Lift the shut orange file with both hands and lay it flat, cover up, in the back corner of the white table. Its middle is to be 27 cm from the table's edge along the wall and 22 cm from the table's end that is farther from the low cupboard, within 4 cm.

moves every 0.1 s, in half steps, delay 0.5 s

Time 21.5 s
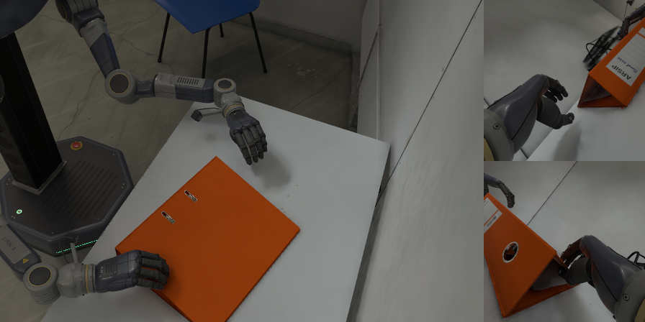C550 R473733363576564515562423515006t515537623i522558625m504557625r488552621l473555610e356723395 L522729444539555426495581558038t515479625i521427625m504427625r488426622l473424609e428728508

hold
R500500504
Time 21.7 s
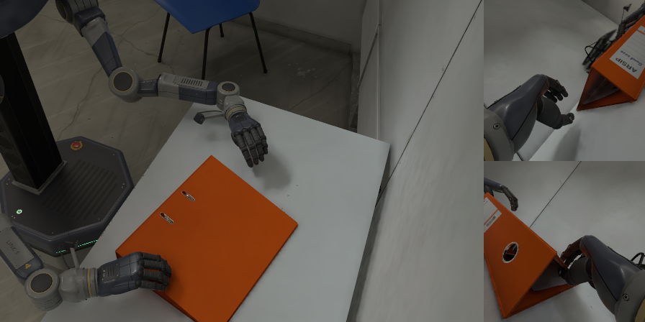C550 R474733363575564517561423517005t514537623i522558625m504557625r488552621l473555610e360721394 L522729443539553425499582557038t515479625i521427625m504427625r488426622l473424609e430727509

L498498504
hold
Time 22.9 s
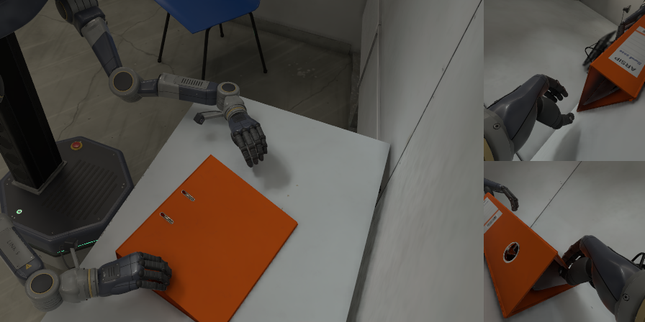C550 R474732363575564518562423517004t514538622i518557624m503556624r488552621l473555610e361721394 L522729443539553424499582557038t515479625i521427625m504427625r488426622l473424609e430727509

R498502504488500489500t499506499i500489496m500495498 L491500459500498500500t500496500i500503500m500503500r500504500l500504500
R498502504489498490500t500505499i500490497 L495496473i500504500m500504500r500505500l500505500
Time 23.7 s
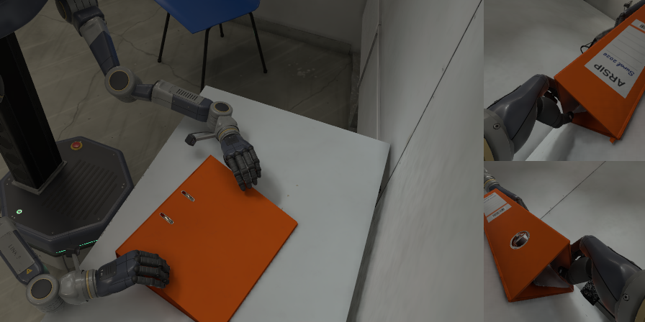C550 R474732363584553510549417528001t514538623i520557625m504552623r488552621l473555610e361726397 L518733426540553425498582557032t515476625i521430625m504430625r488430622l472428609e429724507

Lt500496500i500504500r500505500l500505500
Rt499504499m500499500 Lt500495500i500504500m500504500r500505500l500505500
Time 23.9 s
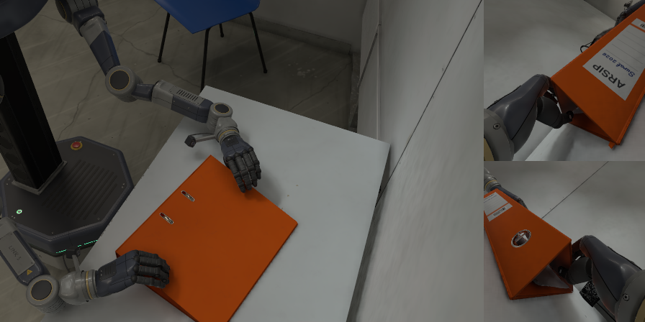C550 R474732363585552510548417529001t515538623i520557625m504552623r488552621l473555610e362727397 L518733425540553425497582557032t515475624i521429626m504428625r488431622l472429609e429724507

L498498501i500504500m500504500r500505500l500505500
Lt500496500i500504500m500504500r500505500l500505500
Lt500496500i500504500m500504500r500505500l500505500
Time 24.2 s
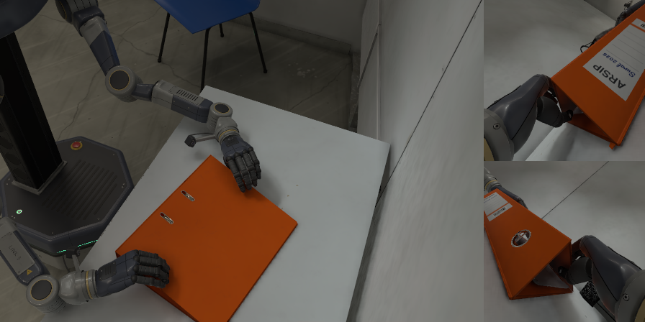C550 R474732363584553510548417529001t515538623i521557624m504552623r488552621l473555610e362727397 L518733425540553425498582557026t515473624i521432625m504431625r488431622l472429609e429724507

Lt500496500i500504500m500504500r500505500l500506500
Lt500496500i500504500m500504500r500505500l500506500
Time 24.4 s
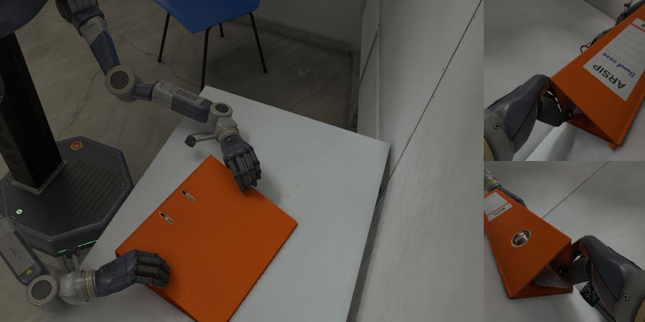C550 R474732363585552510548417528001t515538623i521557624m505552623r488552621l473555610e361727397 L518733425540553425498582557024t515472624i521434625m504433625r488434622l472432609e429724507

Lt500496500i500505500m500504500r500505500l500506500
Rm499500500 Lt500495500i500501500m500504500r500505500
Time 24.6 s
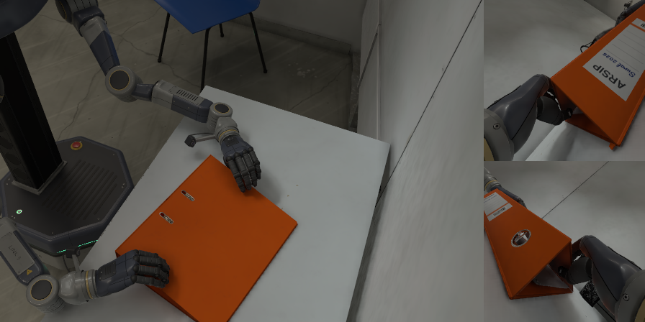C550 R474732363585552510548417528001t515538623i521557624m505552623r488552621l473555610e361727397 L518733425540553425498582557018t515469624i521436625m504435625r488437622l472435609e429724507

Lt499500500m500504500
Li500499499m500504500
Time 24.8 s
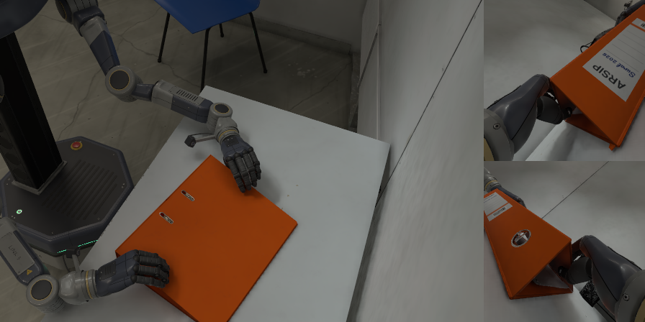C550 R474732363585552510548417528001t515538623i521557624m505552623r488552621l473555610e361727397 L518733425540553425498582557012t515466624i521440625m504438625r488441622l472439609e429724507

Rm500501501 Lt500501499m500504500
Lt500496499i500502500m500499500
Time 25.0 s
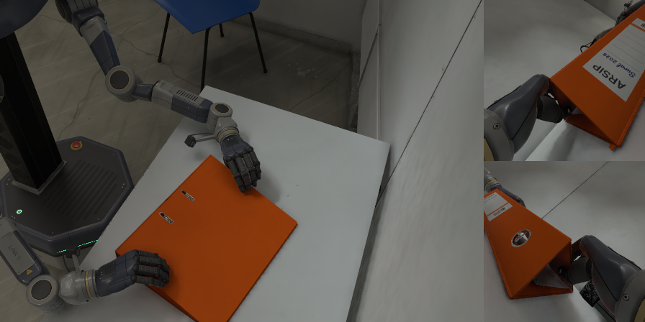C550 R474732363585552510548417528001t515538623i521557624m505552623r488552621l473555610e361727397 L518733425540553425498582557009t515464624i521441625m504440625r488443622l472442609e429724507

Ri500491497 Lt501490497i500505499m500500499
Lt501486496i500508498m500501499
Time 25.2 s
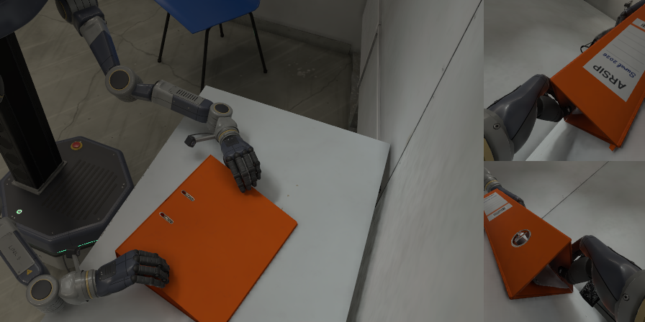C550 R474732363585552510548417529001t515538623i521557624m504552623r488552621l473555610e361727397 L518733425540553425498582557005t515463625i521442626m504443625r488447622l472446609e429724507

Lt501485495i499509497
Lm500502499
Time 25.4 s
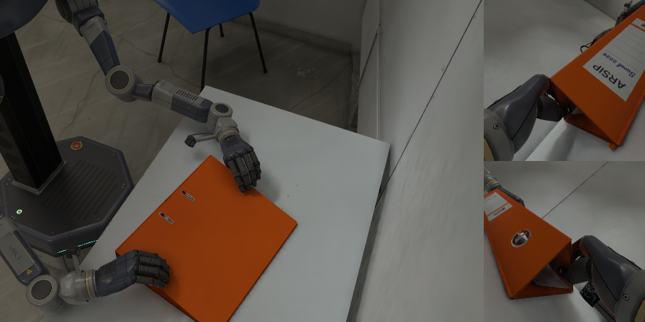C550 R474732363585552510548417528001t515538623i521557624m504552623r488552621l473555610e361727397 L518733425540553425498582557005t515463625i521442626m504446625r488449622l472447609e429724507

Rt500504499
hold
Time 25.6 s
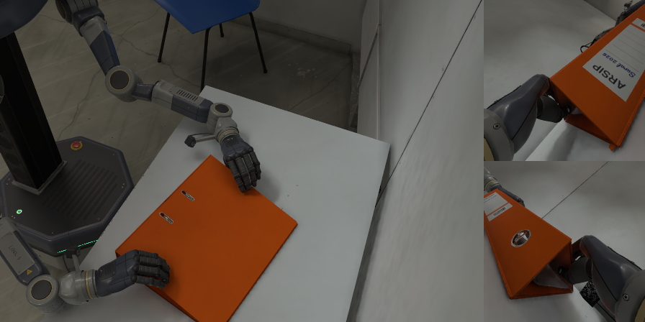C550 R474733363585552510548417528002t515538623i521557624m504553624r488552621l473555610e361727397 L518733425540553425498582557003t515462624i521442626m504446625r488449622l472447609e429724507

Li500509497
hold
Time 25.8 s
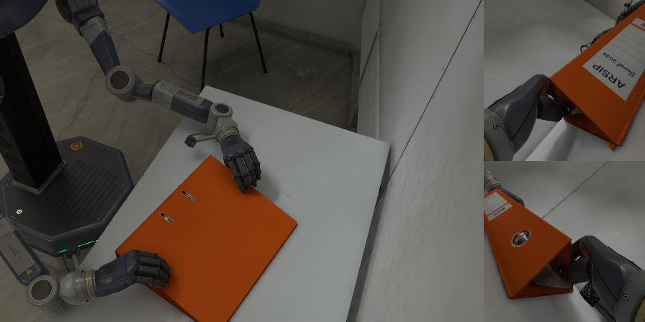C550 R474733363585552510548417528002t515539623i521557624m504553624r488552621l473555610e361727397 L518733425540553425497582557001t516461624i521442626m504447624r488449622l472447609e429724507

hold
hold
L497494502
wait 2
R499502503
hold
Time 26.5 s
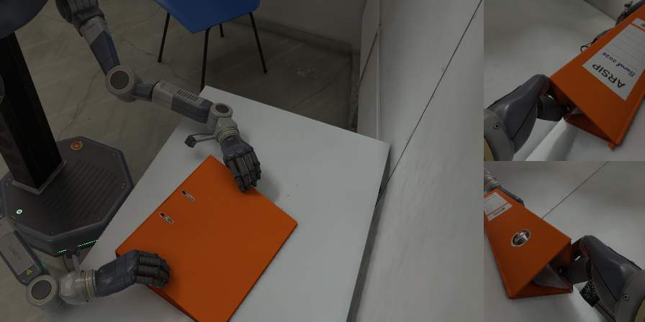C550 R474732363585552510548417528002t515539623i521557625m504553624r488552621l473555610e361727397 L518733425540553425498582557000t516460624i521442626m504448624r488449622l472447609e429724507

R499500503 L498496501
R499492503 L498486501
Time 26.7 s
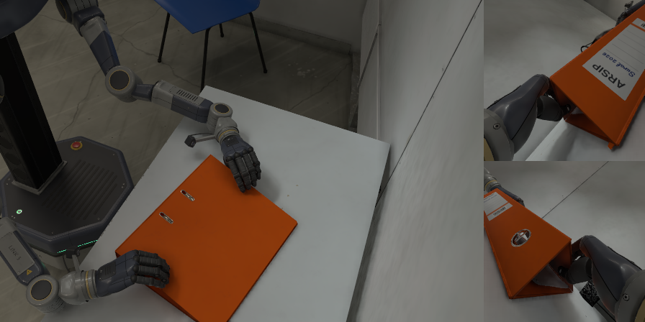C550 R474732363585552510548417528002t515539623i521557625m504553624r488552621l473555610e361727397 L518733425540553425497582557000t515460624i521443626m504448624r488449622l472447609e429724507

R499478503 L498474501
R498460504t499507498i499490497m500498500r500498501l500498500 L498460504
R500446507 L499446506
R504438514t499509497 L504440514t500488496
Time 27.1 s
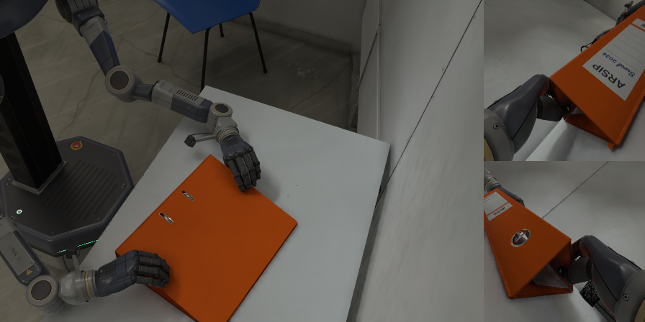C550 R474732363585552510548417528002t515539623i521557625m504553624r488552621l473555610e361727397 L518733425540553425498582557000t515460624i521443626m504448624r488449622l472447609e429724507

R508440521t499511497m500498500r500499500l500498500 L508442521e510476496
R511452526 L512454528
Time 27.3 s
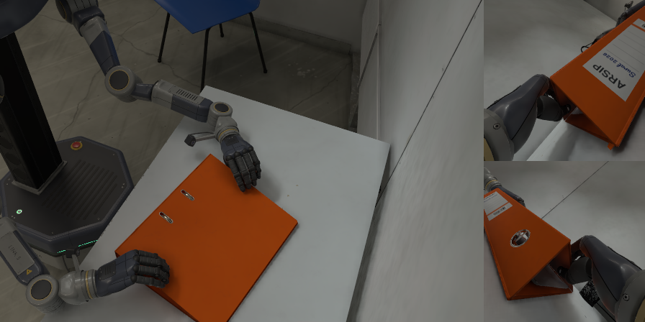C550 R474732363584553510548417528002t515537624i521556624m504553624r488552621l473555610e361727397 L518731425540553425498582557000t515460624i521443625m504448624r488449622l472447609e429724506

R513468525i500492497 L512470528
R508482516 L509484518
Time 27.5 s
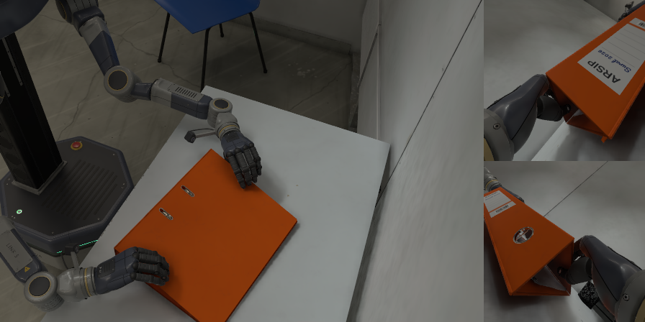C550 R474727363585552510548417528002t515536624i521555624m504552624r487551622l473554610e361725396 L518727425540553425498582557000t516460624i521443625m504448624r488449622l472447609e428723506

R501492509
hold
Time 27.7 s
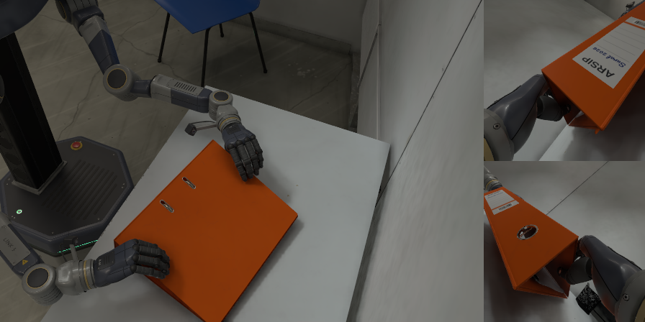C550 R475721364584553510548417528002t515536624i520554624m504551624r487550622l473553610e360723395 L519721426540553425497582557000t516460624i521443625m504448624r488449622l472447609e429721505

hold
hold
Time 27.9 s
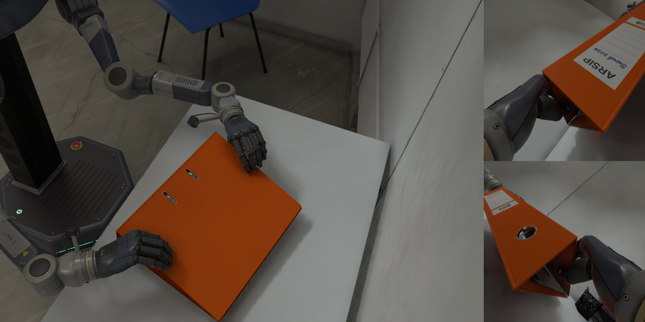C550 R477717367584553510548417528001t515536624i520554625m504550624r487550622l473552610e359721394 L521716429540553425497582557000t516460624i521443626m504448624r488449622l472447609e430719505

hold
hold
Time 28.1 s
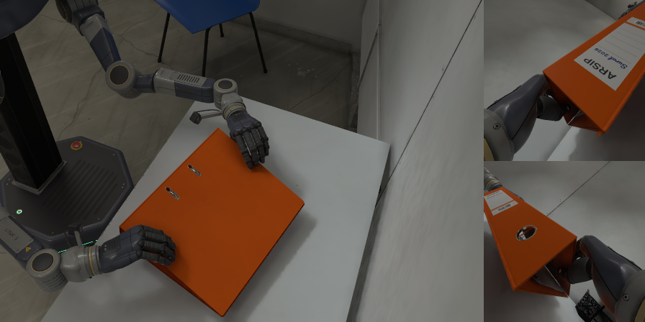C550 R478716368584553510548417528001t516537624i520555625m504550624r487550622l473551610e359721394 L522715430540553425497582557000t516460624i521443626m504448624r488449622l472447609e431718505

L496498505
hold
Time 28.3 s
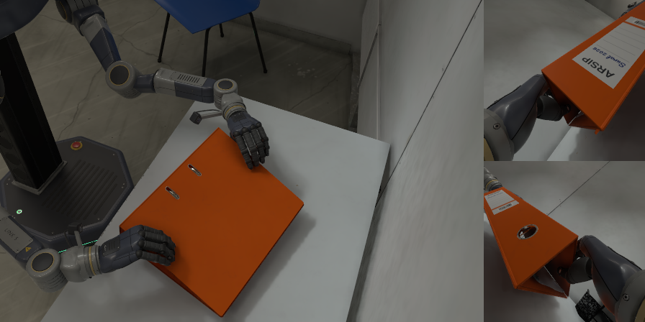C550 R478716368585552510548417528001t516537624i520555625m504550624r487550622l473551610e359721394 L522715430540553425497582557000t516460624i521443626m504448624r488449622l472447609e431718505

hold
hold
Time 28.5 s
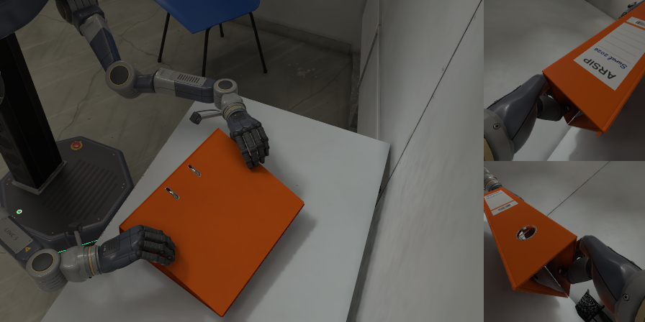C550 R478716368585552510548417528001t516537624i520555625m504550624r487550622l473551610e359721394 L522715430540553425497582557000t516460624i521443626m504448624r488449622l472447609e431718505

R510496515498498501500 L504496518500498500500
R522496531498496501500 L513496536
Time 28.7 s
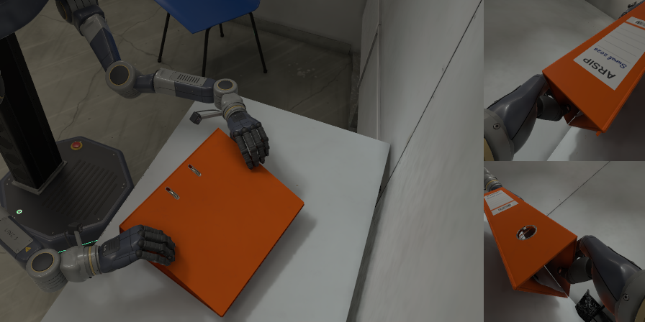C550 R478716368585552510548417528001t516537624i520555625m504550624r487550622l473551610e359721394 L522715430540553425497582557000t516460624i521443626m504448624r488449622l472447609e431718505

R536496551498494501500t498510496 L526496557500496500500
R548496562500494500500 L533496571500494500500
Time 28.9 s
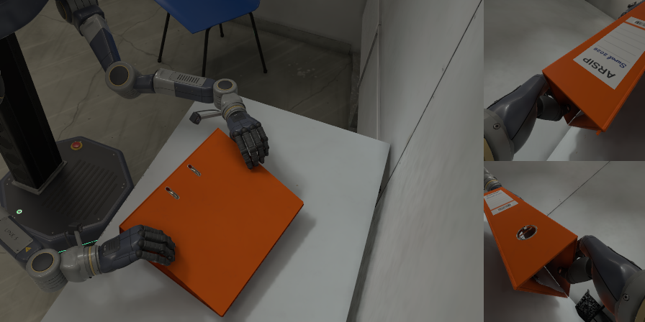C550 R478716368585552510548417528001t516537624i520555625m504550624r487550622l473551610e359721394 L522716430540553425497582557000t516460624i521443626m504448624r488449622l472447609e430718505

R557496573500492500500 L538496584499492498500
R563496579499490498500 L541498592499490498500e526502524
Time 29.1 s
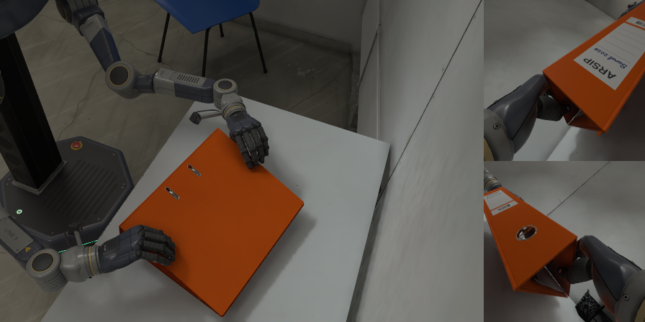C550 R478716368585552510548417528000t516537624i520555625m504550624r487550622l473551610e359721394 L522716430540553425497582557000t516460624i521443626m504448624r488449622l472447609e430718505

R565496582499490498500 L543498596500490500500e529498527
R565496582500492500500 L545496595500492500500e536494534
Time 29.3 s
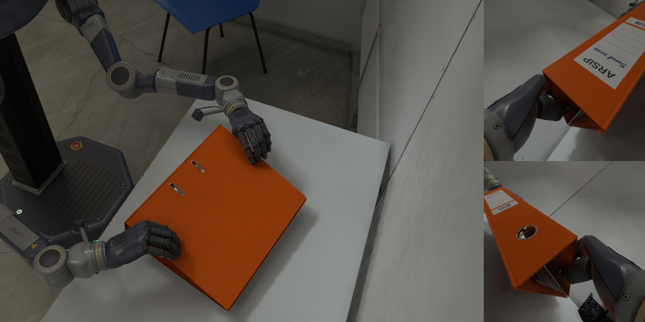C550 R481716372584553512548417529001t516537624i520555625m504550624r487550622l473551610e361721394 L524716435541553426496582557000t516460624i521443626m504448624r488449622l472447609e431719506

R565494582498492501500 L545496595500492500500
R563496583498490501500 L542496594500490500500t499489496
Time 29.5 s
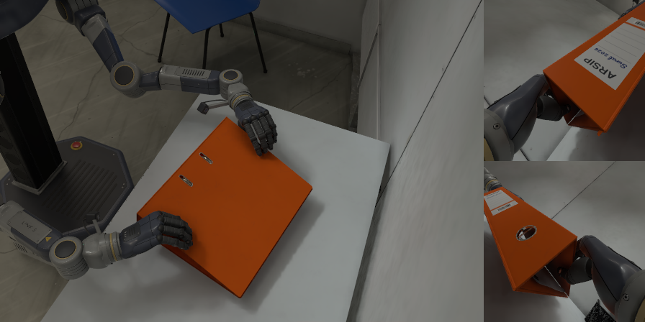C550 R488716379584553514547417530001t515536624i520554625m504550624r487550622l473551610e364721395 L528715443543553427495582557000t516460624i521443626m504448624r488449622l472447609e433720508

R565500582500490500500 L542500594502490499500
R564504580499492498500 L541506592502492499500
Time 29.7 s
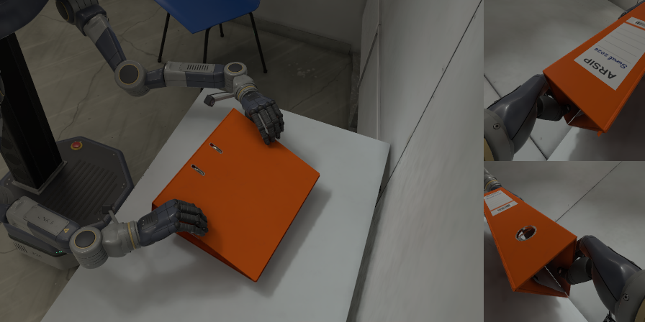C550 R495716388584552517545417532001t515536624i520554625m504550624r487550622l473551610e370721396 L534716453546553429493582556000t516460624i521443626m504448624r488449622l472447609e435721510

R556518571499492498500 L536518581500492500500
R543532558500494500500 L527532566500492500500
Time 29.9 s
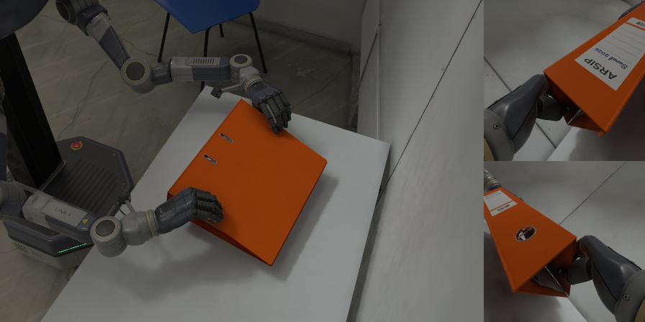C550 R503716397583552520544417534001t515536624i520554625m504550624r487550622l473551610e376721399 L539716464548553430491582556000t516460624i521443626m504448624r488449622l472447609e439720514

R529542539500496500500 L519544545
R514548527 L512548528
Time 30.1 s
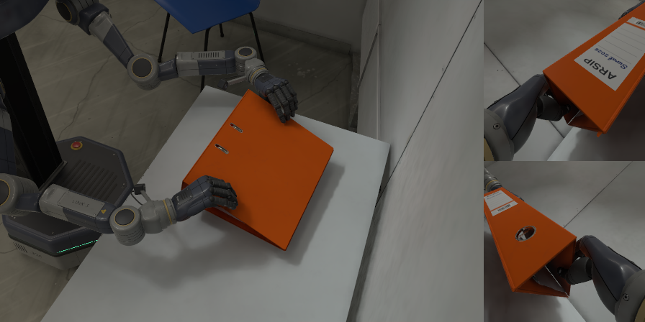C550 R509716404582553523544417535001t515536624i520554625m504550624r487550622l473551610e383719401 L543715471550553432489582556000t515460624i521443626m504448624r488449622l472447609e442720518

R504544514 L505542516
R500536507 L500536507
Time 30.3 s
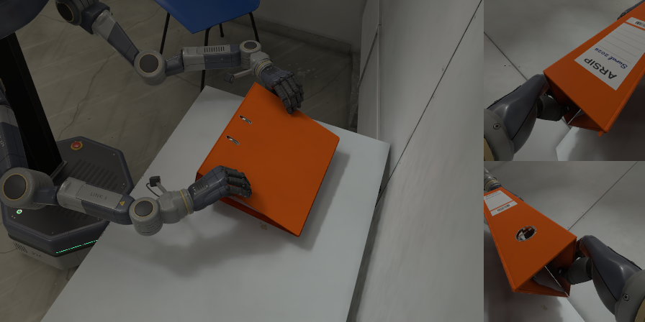C550 R518717415581552526542417537001t515536624i520554625m504550624r487550622l473551610e391719406 L550717484553553434487582556000t515460624i521443626m504448624r488449622l472447609e446720523

R497524502 L498524504
R496516500 L497514502
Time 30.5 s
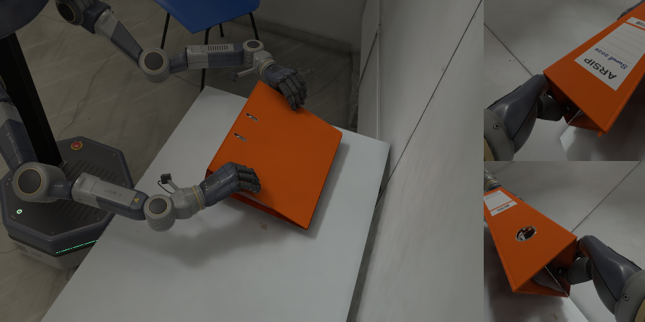C550 R522720419581552528541417537001t515536624i520554625m504550624r487550622l473551610e397719411 L552720489555553435486582555000t515460624i521443626m504448624r488449622l472447609e448721527

R496508500 L498506501
L498500501
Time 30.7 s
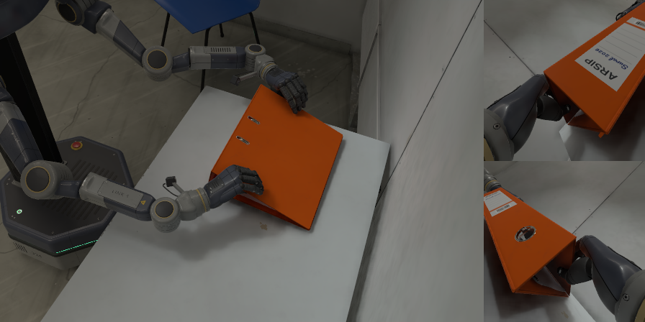C550 R525727422581552528541417538000t515537624i520554625m504550624r487550622l473551610e400721414 L554727492555553435486582555000t515460624i521443626m504448624r488449622l472447609e450722530

hold
hold
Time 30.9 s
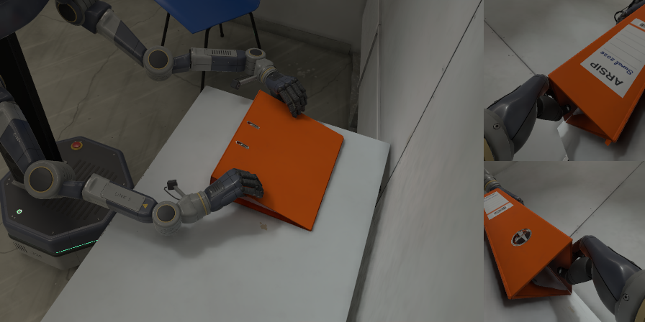C550 R525731423581552528540417537000t515537624i520555625m504550624r487550622l473551610e401723416 L555731493555553435486582555000t515460624i521443626m504448624r488449622l472447609e450723532

R498504501498502497500t499504499i500495498 Lt499494498i500505498
Rt500499500i500499500 Lt501500500i500501500m500501500
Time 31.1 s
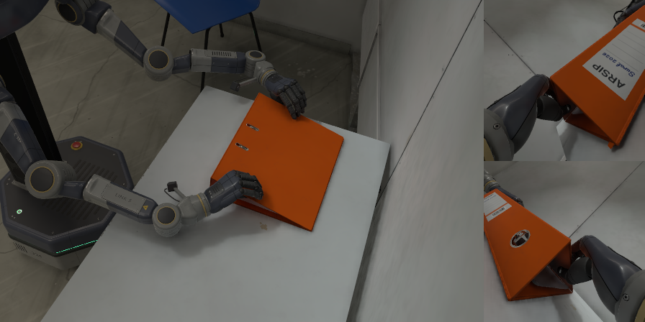C550 R525732423581551528540416537000t515538623i520555625m504550624r487550622l473551610e401723417 L555733493555553435486582555000t516460624i521443626m504448624r488449622l472447609e450724532

Rt500498500i500501500m500502500r500502500l500502500 Lt500501500i500498500m500498500r500498500l500498500
Rt500497500i500503500m500503500r500503500l500503500 Lt500502500i500497500m500496500r500497500l500497500
Rt500496500i500504500m500505500r500505500l500505500 Lt499503499i500496500m500495500r500495500l500495500
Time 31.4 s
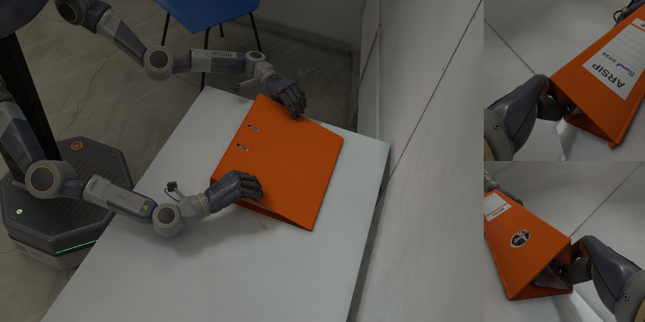C550 R525732423581551528540416537000t515538623i520555625m504550624r487550622l473551610e401723417 L555733493555553435486582555000t516460624i521443626m504448624r488449622l472447609e450724533

Rt500492501i500508500m500512501r501507499l499511500 Lt499508500i500492500m500491501r500493499l500490500
Ri500509500m500512501r500512500l500511500 Lt499511499i500494500m500490501r500488500l500487500
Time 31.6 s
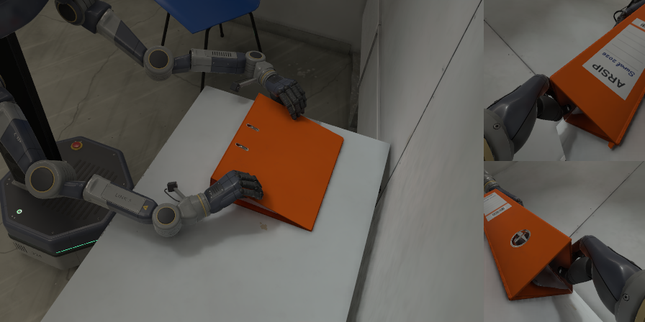C550 R525732423582550528539416537000t515538623i521556625m504550624r487550622l473551610e401724417 L555733493555553435486582555000t516460624i521442626m504448624r488449622l472447609e450724533

Rm500509501r500509500 Lt499508500m500492501r500489500
R497496502i500502500m500504500r499508500l501507500 Lt500503500
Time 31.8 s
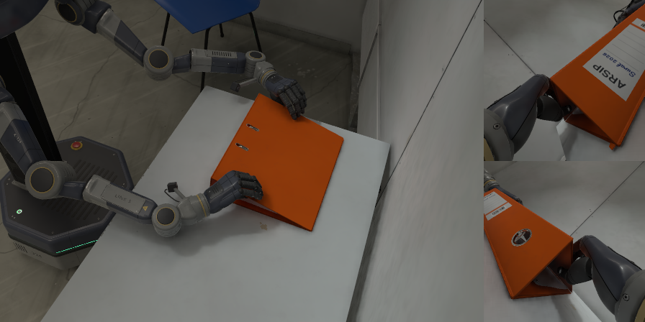C550 R525732423582550527539416537002t515537623i521557625m504551624r487550622l473552610e401724417 L555733493555553435486582555002t516462625i521442626m504448624r488449622l472447609e450724533

Rt500499500i500499500m500502500r500504500 Lm500498501
R491498494t500492500i500505500m500508500r500509500l500509500 L497500507t500507501i500493500m500492501r500492500l501492500
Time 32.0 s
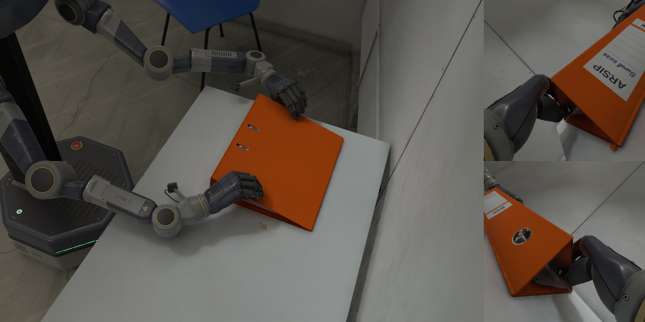C550 R525733423582550527539416538007t515535623i521560625m504553624r487553622l473554610e401724417 L555733493555553436486582555007t516464624i521440626m504445624r488446622l472444609e450724533

R481500484t500490500i500508500m500510500r500510500l500510500 L494502518t500509500i500491500m500490500r500491500l501491500
R470500471 L494500532
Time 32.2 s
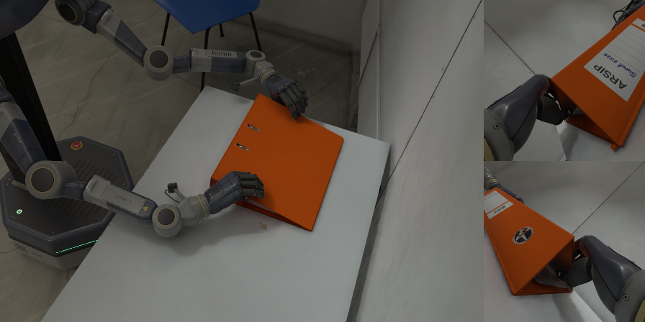C550 R525733423582550527539416538019t515530624i521565625m504562625r488559621l472562610e401724417 L555733493555553436486582555018t515470624i521435626m504439624r488441621l472436609e450724533

R461498461 L493498545e505500511
R456496459 L491496550m500499500
